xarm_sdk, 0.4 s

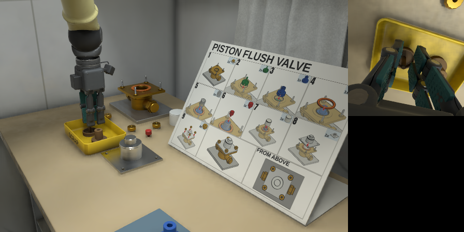R 651 140 53, 0 0 -100, 2 -100 0, 20. Camera 332 -757 437, 51 77 -38, 83 -55 0
arm.set_servo_cartesian([650.7, 140.5, 52.9, -179.8, 0.2, 0.9])
arm.set_gripper_position(155)

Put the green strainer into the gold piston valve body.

arm.set_servo_cartesian([650.8, 139.3, 64.7, -179.9, 0.2, 0.9])
